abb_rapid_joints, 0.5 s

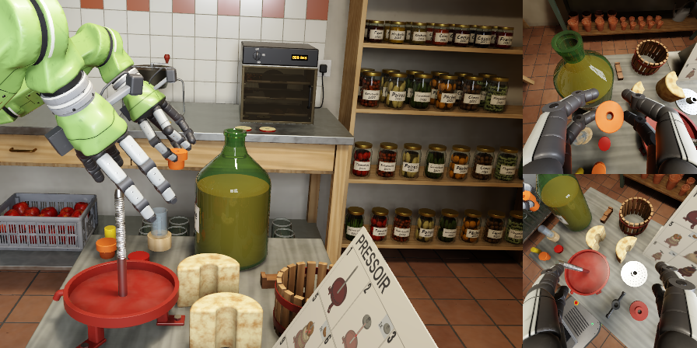R joints -11 20 28 87 148 141 -167, 596 -1 311, 30 43 -85, 74 -67 -8, 126, tips 18 -74 147, 18 74 147, -18 74 147, -18 -74 147. L joints 20 -22 71 74 42 -100 106, 586 332 278, 65 3 -76, 5 -100 0, 32, tips 18 24 146, 18 -24 146, -18 -27 147, -18 27 147. Torso joints 724. Camera 838 -675 564, -8 95 -31, 99 10 5
T_ROB_R: MoveAbsJ [-11.3,19.9,27.7,87.4,148.2,140.8,-167.0], vmax, fine, tool0;
T_ROB_R: g_MoveTo 126.1;
T_ROB_R: Set_thumb [18.4,-73.8,146.7];
T_ROB_R: Set_index [18.4,73.6,146.7];
T_ROB_R: Set_middle [-18.4,73.6,146.7];
T_ROB_R: Set_ring [-18.4,-73.6,146.7];
T_ROB_L: MoveAbsJ [20.1,-22.3,70.6,73.8,41.7,-99.7,106.1], vmax, fine, tool0;
T_ROB_L: g_MoveTo 31.7;
T_ROB_L: Set_thumb [18.4,24.0,146.4];
T_ROB_L: Set_index [18.4,-23.8,146.4];
T_ROB_L: Set_middle [-18.4,-27.0,146.9];
T_ROB_L: Set_ring [-18.4,27.0,147.0];
Set_torso [724.0];

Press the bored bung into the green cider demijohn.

T_ROB_L: MoveAbsJ [18.5,-1.8,74.8,56.1,37.2,-107.7,121.2], vmax, fine, tool0;
T_ROB_L: g_MoveTo 31.9;
T_ROB_L: Set_thumb [18.4,23.7,146.5];
T_ROB_L: Set_index [18.4,-23.8,146.6];
T_ROB_L: Set_middle [-18.4,-0.9,137.8];
T_ROB_L: Set_ring [-18.4,1.0,138.0];
